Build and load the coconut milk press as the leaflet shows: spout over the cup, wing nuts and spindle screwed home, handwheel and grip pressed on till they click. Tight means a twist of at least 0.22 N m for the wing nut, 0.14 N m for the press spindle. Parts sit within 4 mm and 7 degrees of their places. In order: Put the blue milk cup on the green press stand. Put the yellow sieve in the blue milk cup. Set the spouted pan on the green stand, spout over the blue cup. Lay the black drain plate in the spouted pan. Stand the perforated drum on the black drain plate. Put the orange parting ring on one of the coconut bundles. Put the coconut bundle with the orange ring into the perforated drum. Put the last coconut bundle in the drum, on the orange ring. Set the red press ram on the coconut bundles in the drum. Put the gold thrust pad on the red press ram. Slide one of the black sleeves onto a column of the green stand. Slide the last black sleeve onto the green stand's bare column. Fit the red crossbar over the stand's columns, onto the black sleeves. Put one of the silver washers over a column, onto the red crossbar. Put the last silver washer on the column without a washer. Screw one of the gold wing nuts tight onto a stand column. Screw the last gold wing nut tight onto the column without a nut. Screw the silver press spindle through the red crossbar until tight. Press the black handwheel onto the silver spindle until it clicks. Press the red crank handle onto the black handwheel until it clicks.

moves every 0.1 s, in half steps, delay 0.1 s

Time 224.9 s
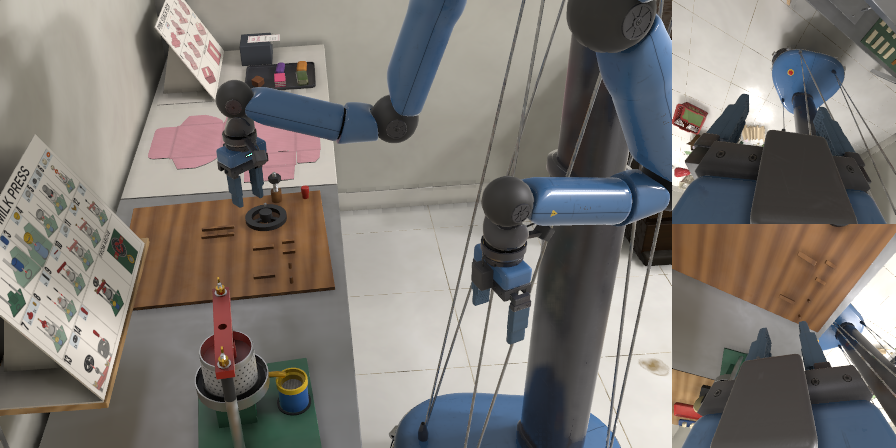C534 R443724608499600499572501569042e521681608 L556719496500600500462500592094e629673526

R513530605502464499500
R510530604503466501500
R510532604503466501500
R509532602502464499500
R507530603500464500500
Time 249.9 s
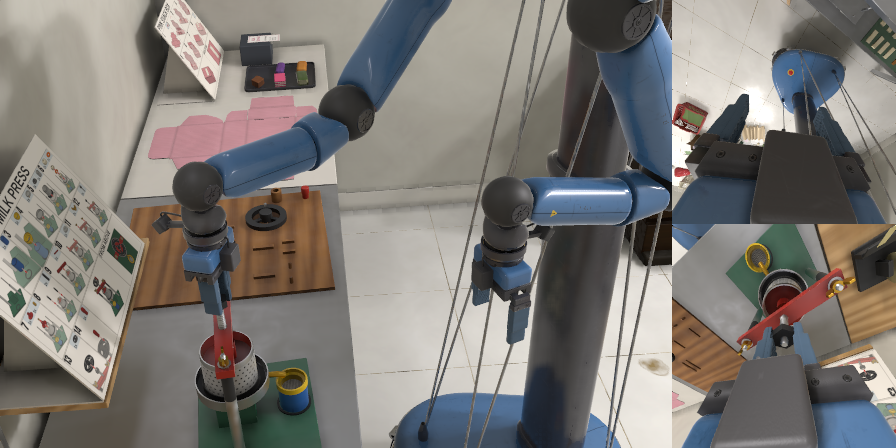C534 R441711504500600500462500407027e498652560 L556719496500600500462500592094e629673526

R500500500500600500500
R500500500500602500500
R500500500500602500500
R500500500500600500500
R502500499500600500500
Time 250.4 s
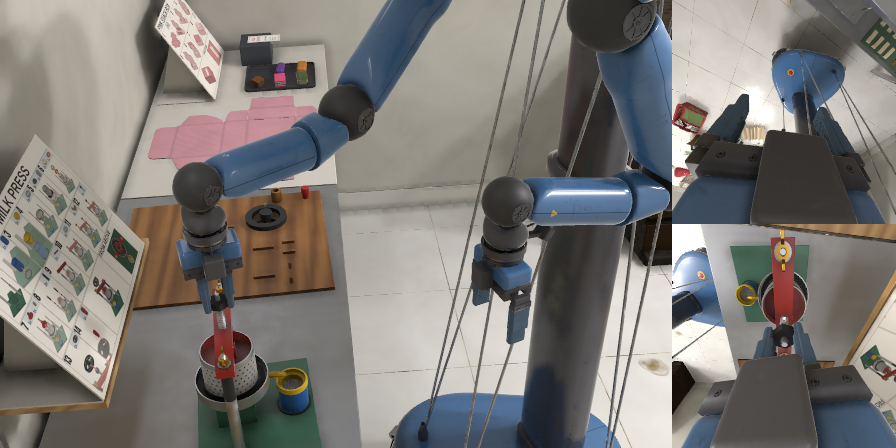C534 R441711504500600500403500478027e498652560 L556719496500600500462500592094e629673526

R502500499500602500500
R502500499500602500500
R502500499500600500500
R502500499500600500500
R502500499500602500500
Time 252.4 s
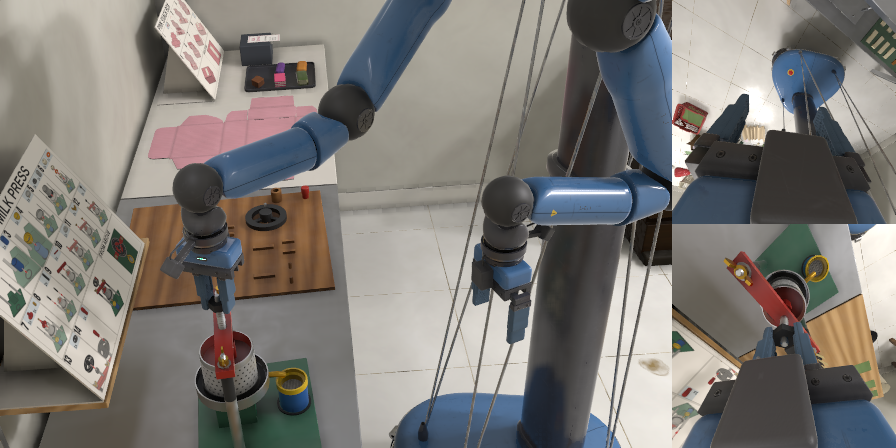C534 R441712504500600500593500463027e498652560 L557719496500600500462500592094e629673526

hold
hold
R500500500
hold
hold
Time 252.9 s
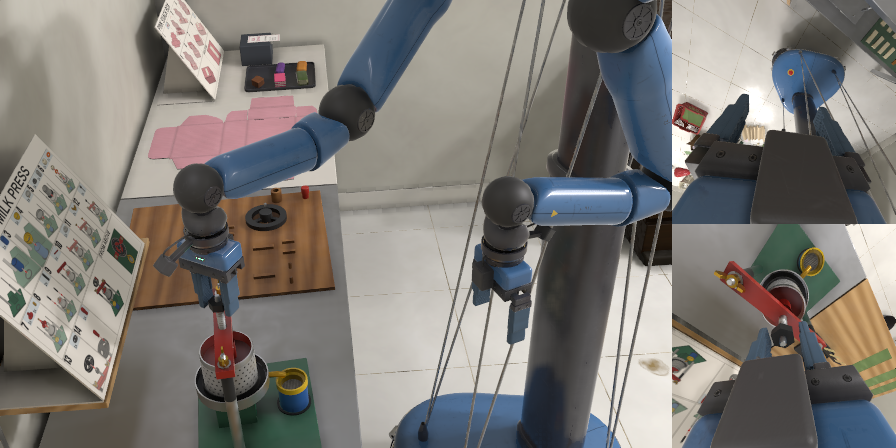C534 R442712504500600500588500452041e498652560 L557719496500600500462500592094e629673526

R498500501500458500500
R500498500500416500500
R500498500500400500500
R500500500500398500500
R500500500500398500500
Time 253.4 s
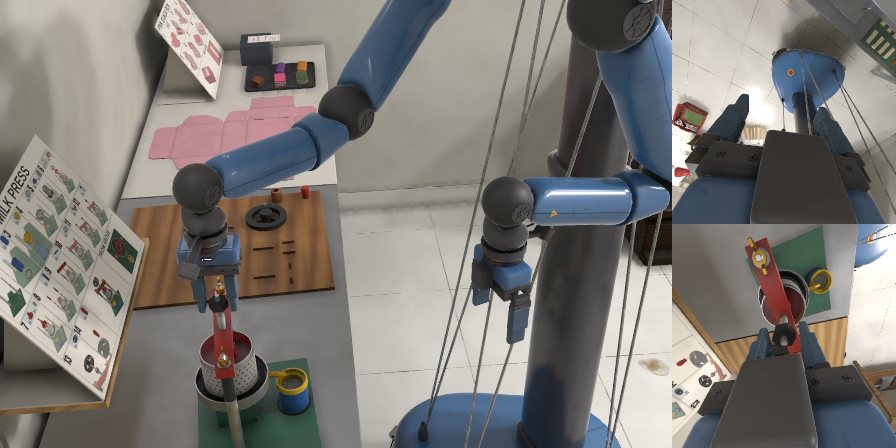C534 R441712504500600500599500510041e498652560 L556719496500600500462500592094e629673526

R500500500500400500500
R500500500500400500500
R501498502500400500500
R501498502500400500500
R500500500500400500500
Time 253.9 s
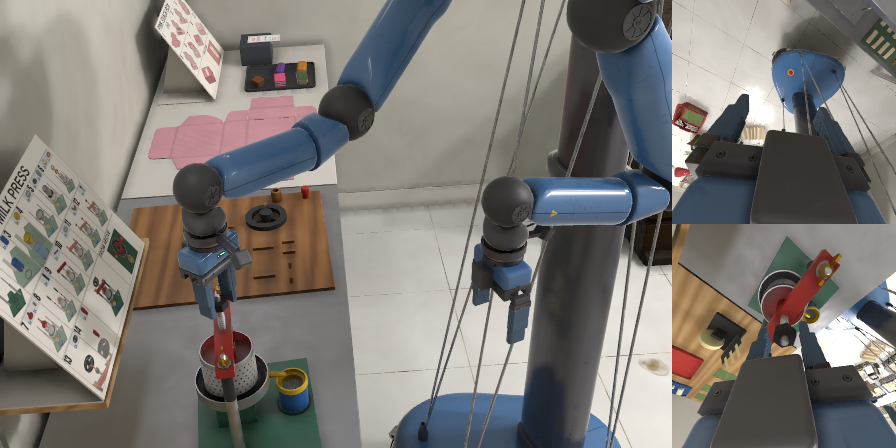C534 R441711504500600500549500587041e498652560 L556719496500600500462500592094e629673526

R500500500500398500500
R500500500500398500500
R500500500500400500500
R500500500500400500500
R500498500500398500500
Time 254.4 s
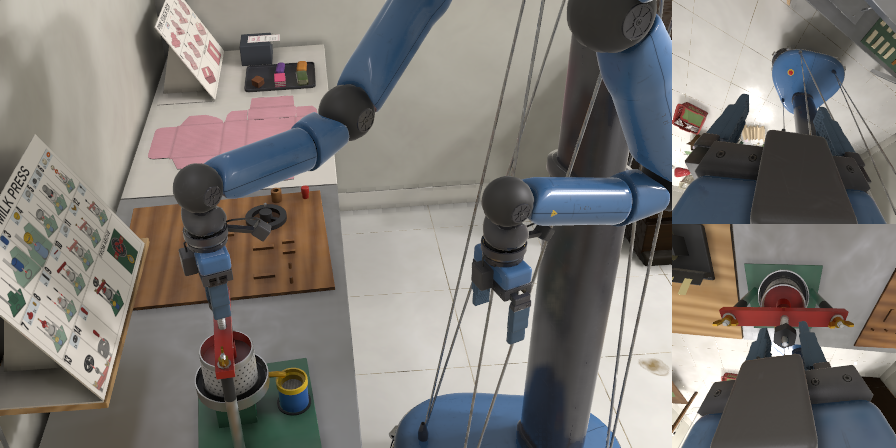C534 R441712504500600500457500590041e498652560 L556719496500600500462500592094e629673526

R502498499500398500500
R502498499501400502500
R500500500501400502500
R501500502502400499500
R501500502502400499500
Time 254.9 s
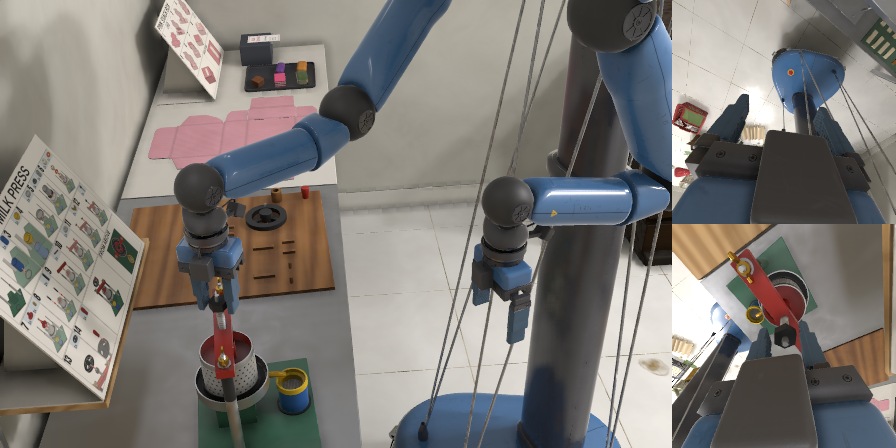C534 R441712504500600500401500516041e498653560 L557719496500600500462500592094e629673526

R500500500500398500500
R500500500500398500500
R500498500500400500500
R500498500500400500500
R500500500500400500500
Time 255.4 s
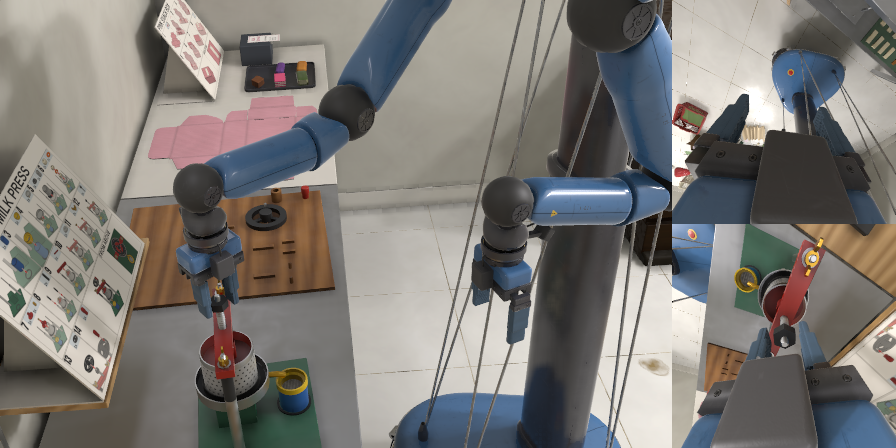C534 R441711504500600500430500428041e498652560 L556719496500600500462500592094e629673526

R500500500500402500500
R500500500500414500500
R500498500500432500500
R500498500500460500500
hold
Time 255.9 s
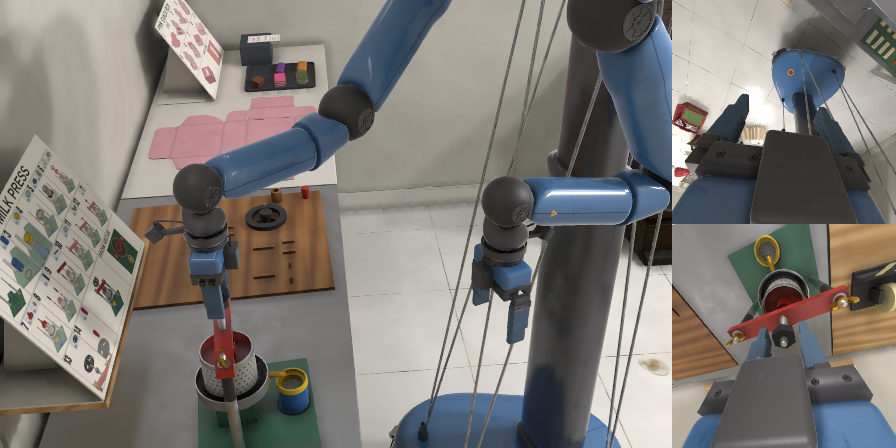C534 R441711504500600500500500400041e498652560 L556719496500600500462500592094e629673526

hold
R500500500500500500475
hold
hold
hold
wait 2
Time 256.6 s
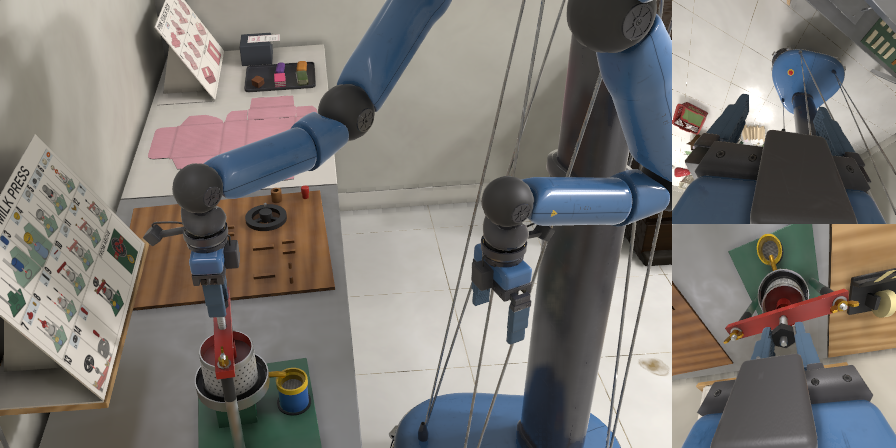C534 R441711504500600500503500400028e498652560 L556719496500600500462500592094e629673526

hold
hold
R500500500498544501500
R500500500498586501500
R500500500500600500500
R502500499500600500500
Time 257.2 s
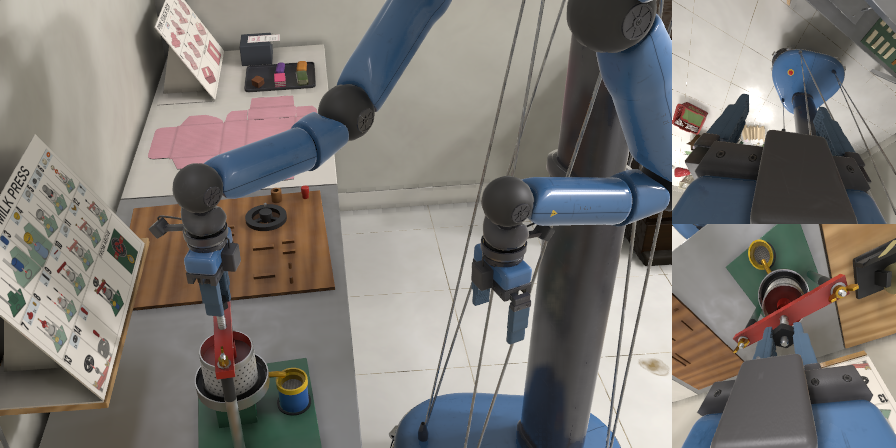C534 R441712504500600500471500404027e498652560 L556719496500600500462500592094e629673526

R502500499498600501500
R502500499500600500500
R502500499500600500500
R502500499498602501500
R500500500500602500500
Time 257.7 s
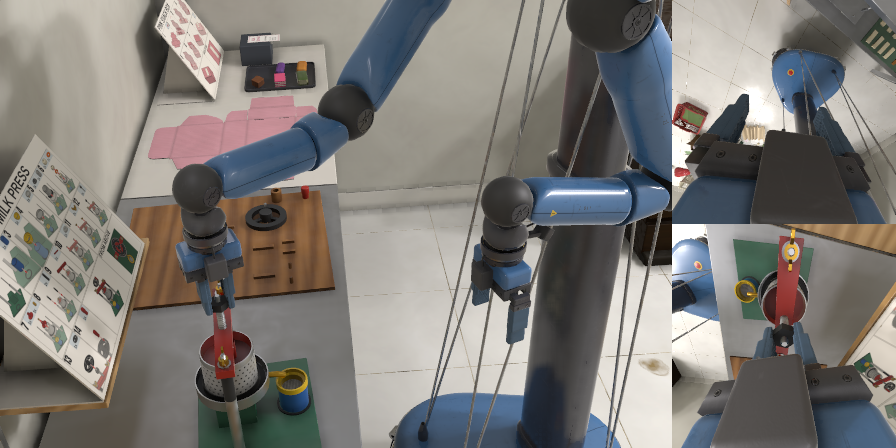C534 R441712504500600500405500468027e498652560 L556719496500600500462500592094e629673526

R500500500500600500500
R502500499501600502500
R502500499500600500500
R502500499500602500500
R502500499501602502500
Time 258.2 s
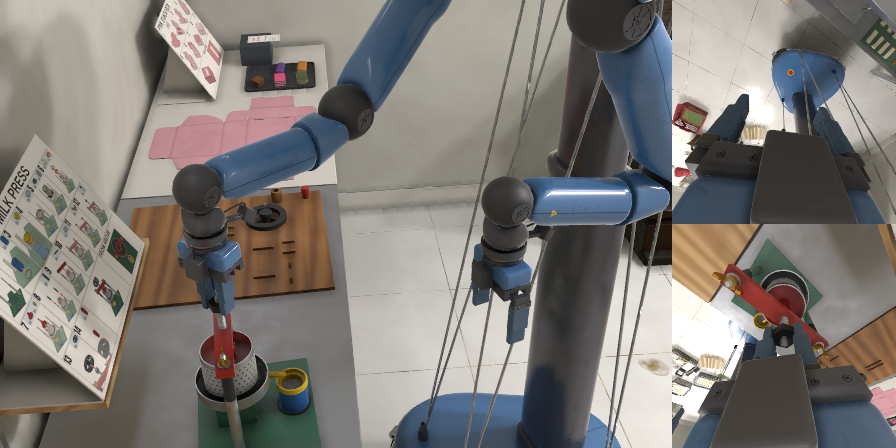C534 R441712504500600500419500559027e498652560 L556719496500600500462500592094e629673526

R502500499500600500500
R502500499500600500500
R502500499500602500500
R502500499500602500500
R502500499500600500500
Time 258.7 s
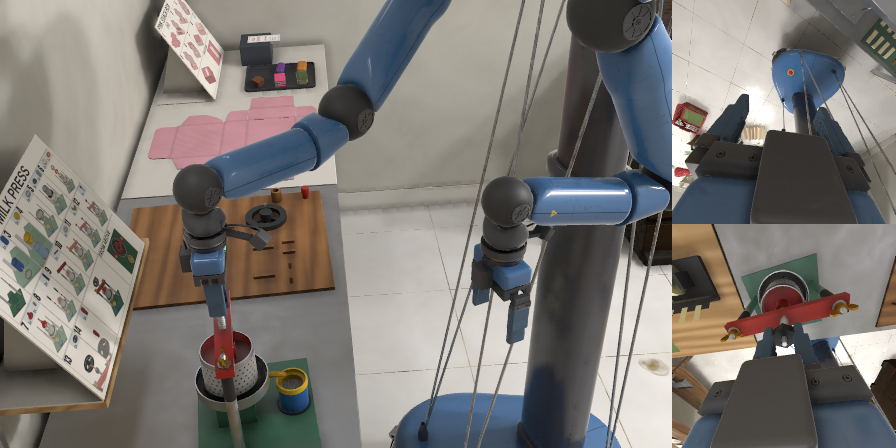C534 R441712504500600500503500600027e498652560 L556719496500600500462500592094e629673526

R502500499500600500500
R502500499500600500500
R502500499500602500500
R502500499500602500500
R502500499500602500500
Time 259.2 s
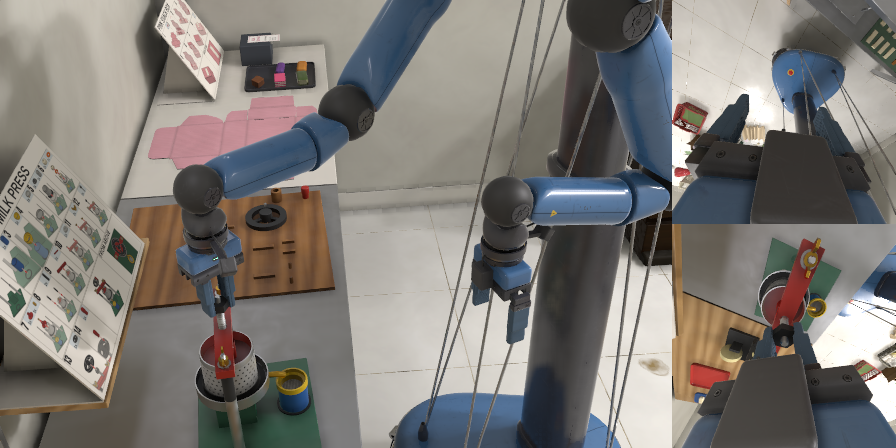C534 R441712504500600500583500556027e498652560 L556719496500600500462500592094e629673526

R502500499500600500500
R502500499500598500500
R502500499500586500500
R502500499500568500514
R502500499500540500500
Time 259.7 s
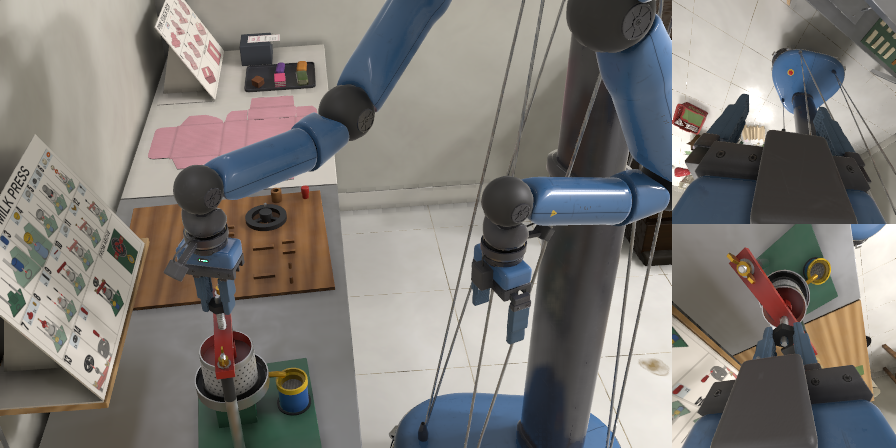C534 R441712504500600500595500468027e498652560 L556719496500600500462500592094e629673526

hold
hold
hold
hold
hold
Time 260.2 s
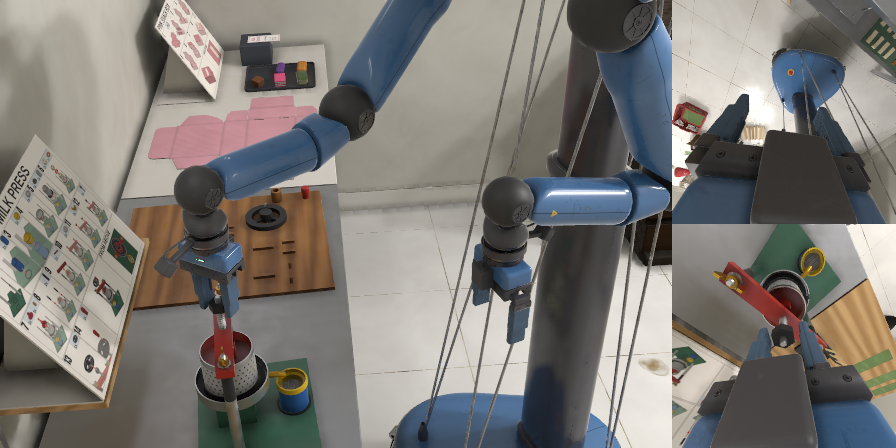C534 R442712504500600500588500452041e498652560 L557719496500600500462500592094e629673526

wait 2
R500498500500458500500
R500498500500414500500
R500500500500400500500
R500500500500400500500
R500500500500400500500
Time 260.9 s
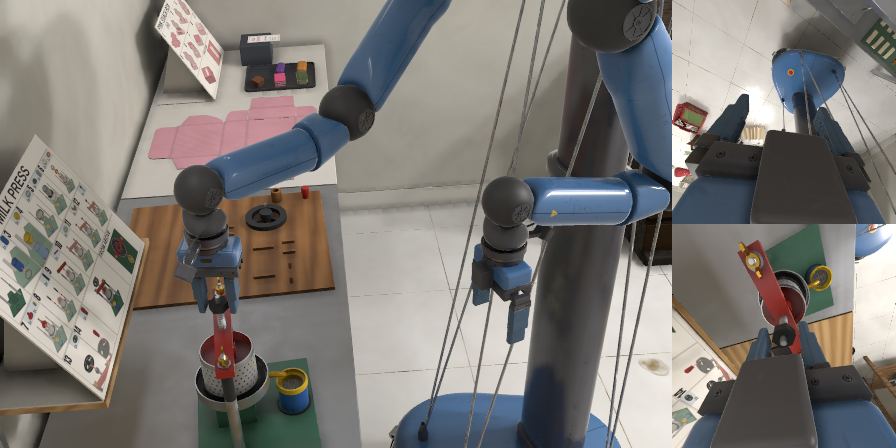C534 R441712504500600500600500501041e498652560 L557719496500600500462500592094e629673526

R500500500500400500500
R500500500500400500500
R500498500500398500500
R500498500500398500500
R500500500500400500500
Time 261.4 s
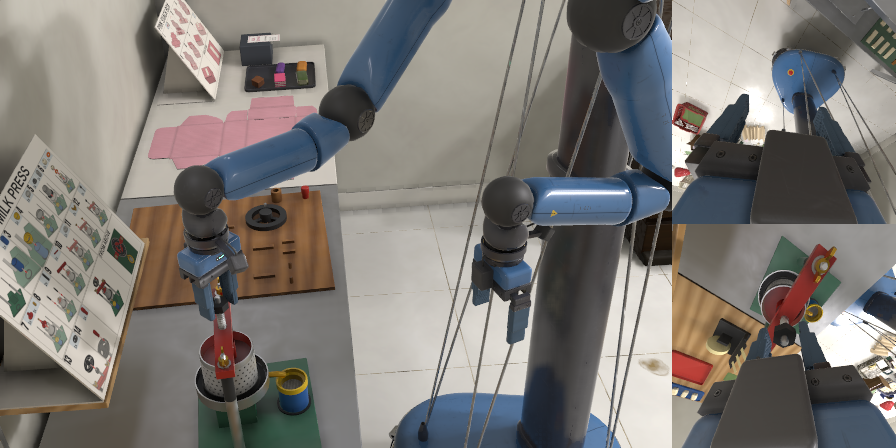C534 R441712504500600500557500582041e498653560 L556719496500600500462500592094e629673526

R500500500500400500500
R501500502500400500500
R501498502502398499500
R500500500502398499500
R499500498500400500500
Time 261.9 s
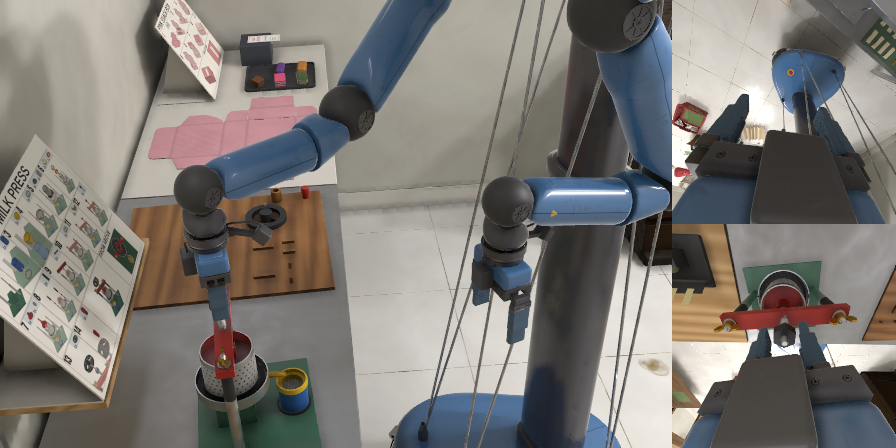C534 R441712504500600500465500594041e498652560 L556719496500600500462500592094e629673526

R500500500500400500500
R501498502500398500500
R500498500500398500500
R500500500500400500500
R500500500500400500500
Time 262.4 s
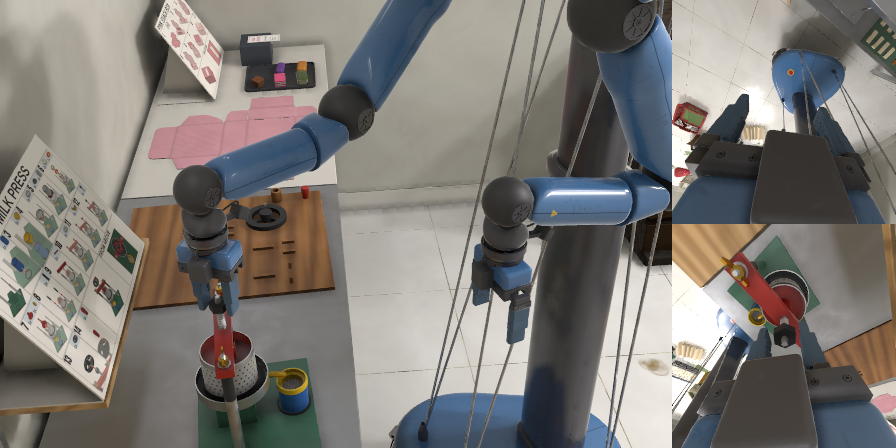C534 R441712504500600500403500525041e498652560 L557719496500600500462500592094e629673526

R500500500500400500500
R500500500500400500500
R500498500500400500500
R500498500500398500500
R500500500500398500500
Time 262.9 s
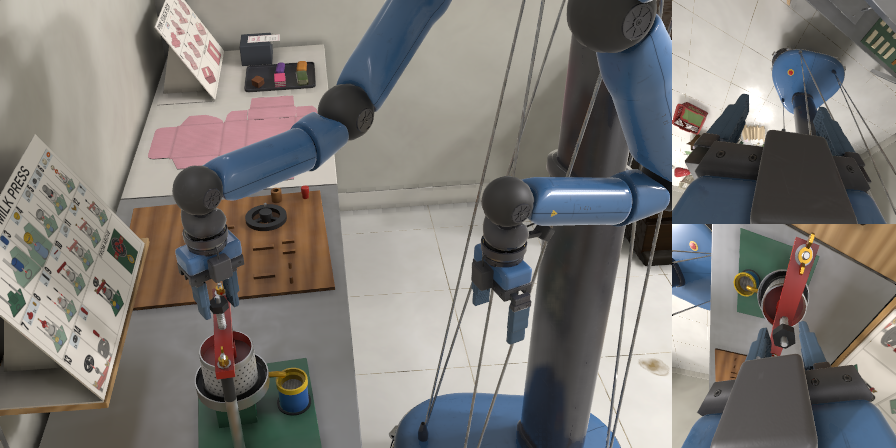C534 R441712504500600500423500436041e498652560 L556719496500600500462500592094e629673526

R503500501500402500500
R502498499500414500500
R500500500500432500500
R500500500498462501500
hold
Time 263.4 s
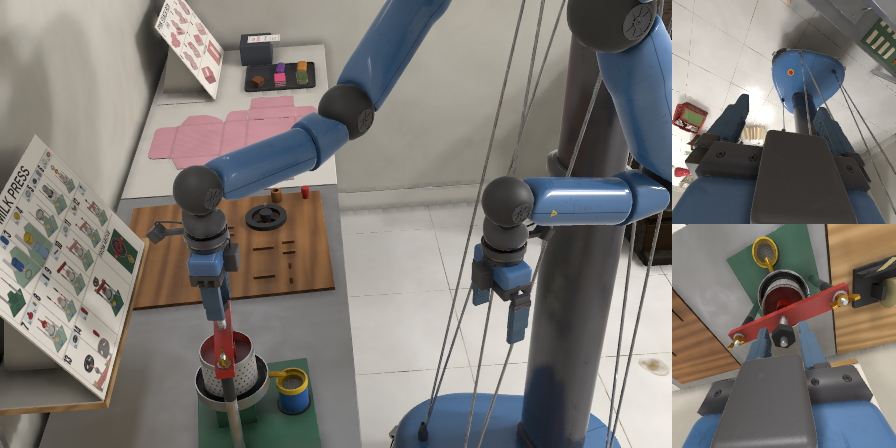C534 R441712504500600500497500400041e498652560 L557719496500600500462500592094e629673526

R501500502500498500500
R500500500500500500475
R500498500
R500498500
hold
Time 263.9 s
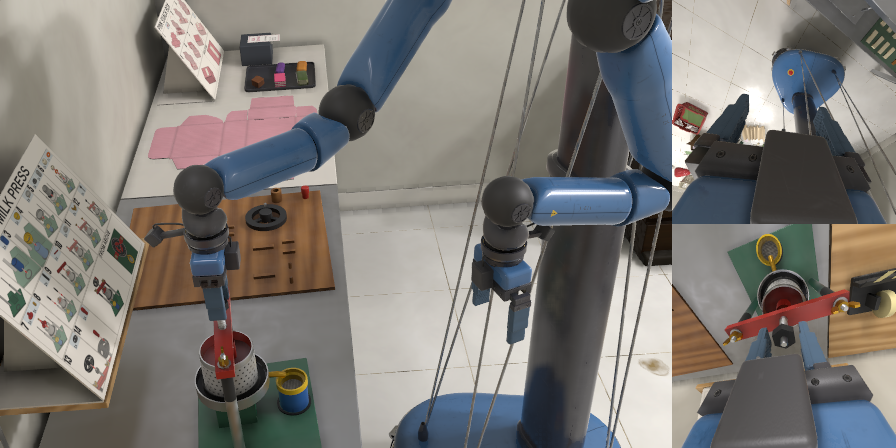C534 R441712504500600500503500400041e498653560 L556719496500600500462500592094e629673526

hold
hold
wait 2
R500500500500544500500
R500500500500586500500
R500500500500602500500
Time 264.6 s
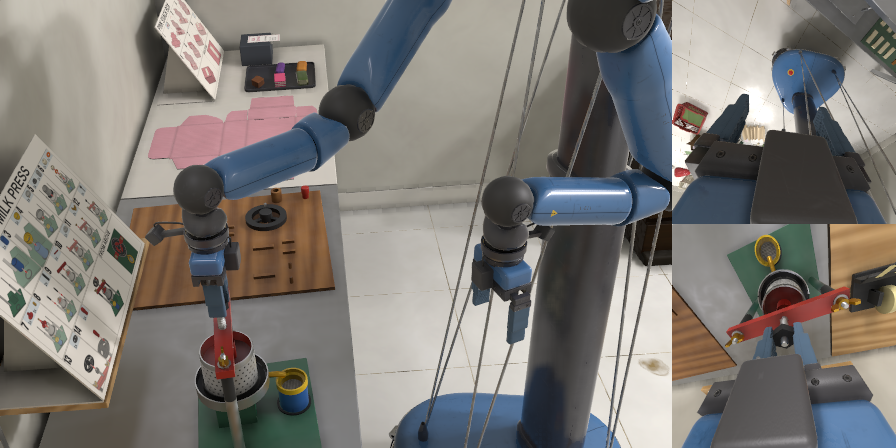C534 R441712504500600500489500401027e498653560 L557719496500600500462500592094e629673526

R500500500500602500500
R500500500500602500500
R500500500500604500500
R500500500500604500500
R500500500500602500500
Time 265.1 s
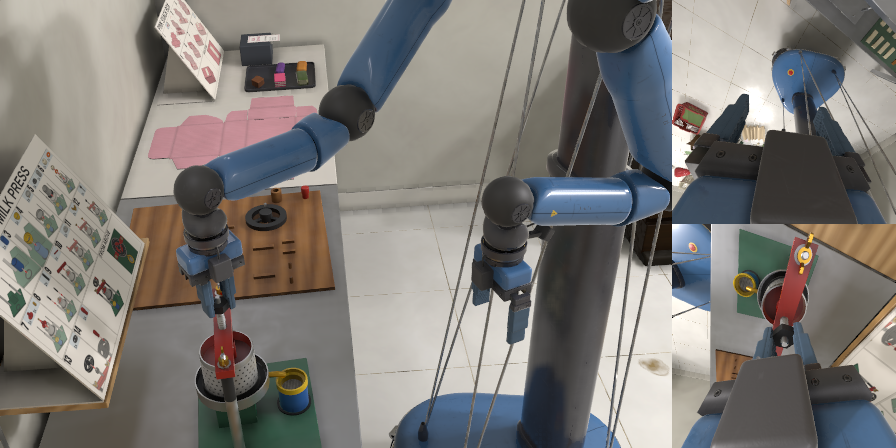C534 R441713504500600500412500453027e498652560 L556719496500600500462500592094e629673526

R500500500500602500500
R501500502500604500500
R501500502500604500500
R503500501500602500500
R503500501500602500500
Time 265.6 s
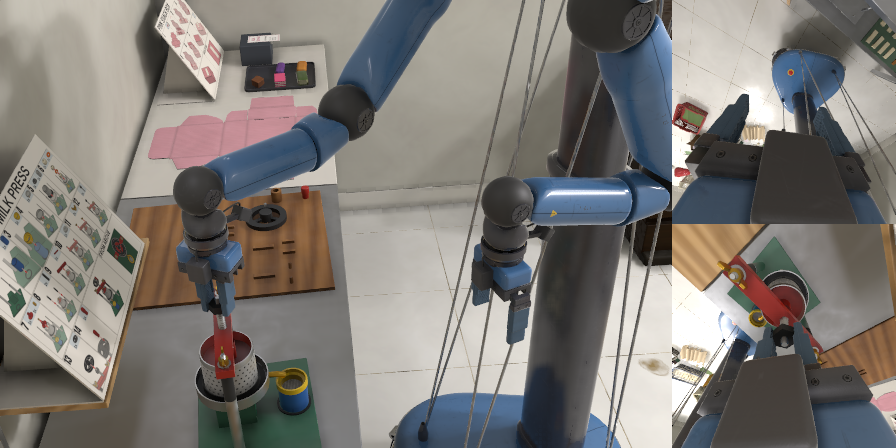C534 R441713504500600500412500547027e498652560 L556719496500600500462500592094e629673526

R503500501500604500500
R503500501500604500500
R502500499500602500500
R502500499498602501500
R502500499498604501500
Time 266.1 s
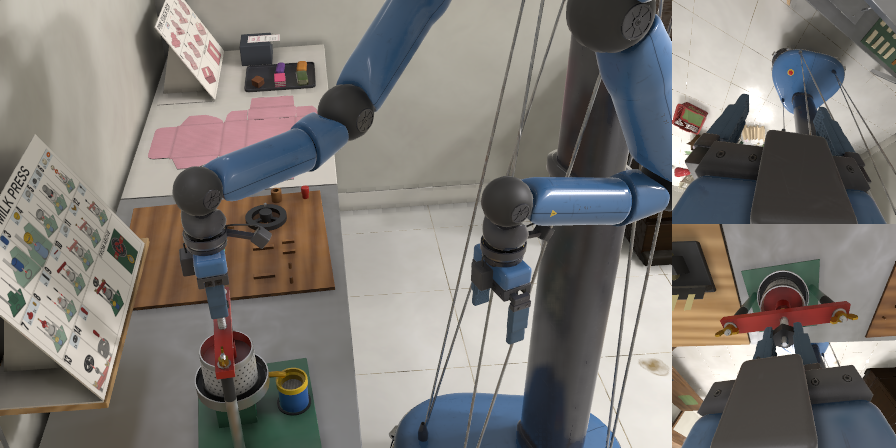C534 R441713504500600500489500599027e498652560 L556719496500600500462500592094e629673526

R502500499500604500500
R502500499500602500500
R502500499498602501500
R502500499500604500500
R502500499500604500500
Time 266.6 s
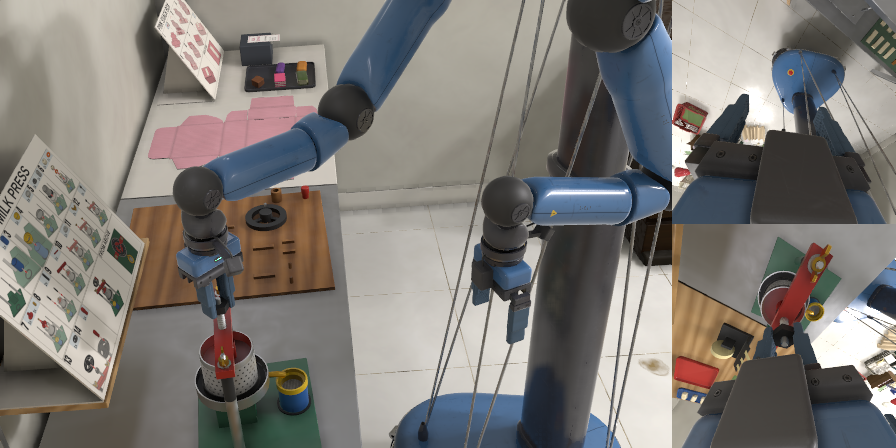C534 R441713504500600500576500565027e498652560 L556719496500600500462500592094e629673526

R501500497498600501500
R501500497500586500500
R501500497500570500500
R501500497500552500500
R501500497500534500500
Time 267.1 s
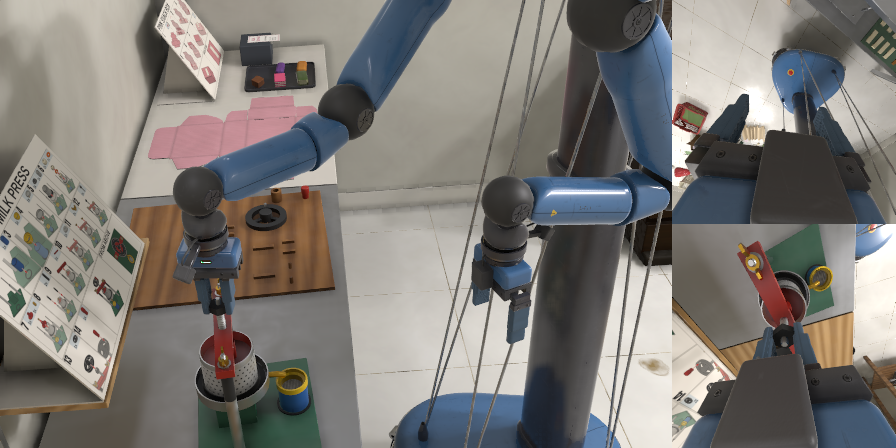C534 R441713504500600500599500485027e498652560 L557719496500600500462500592094e629673526

R501500497501518502500
hold
hold
R502500499500500500500
hold
hold
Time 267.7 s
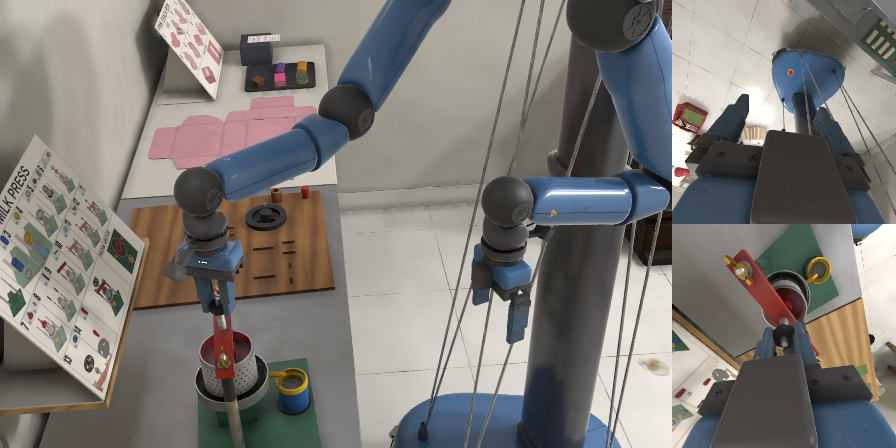C534 R441713504500600500596500472028e498652560 L556719496500600500462500592094e629673526

hold
R502500499500500500514
hold
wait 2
R500498500
R498484501500504500500
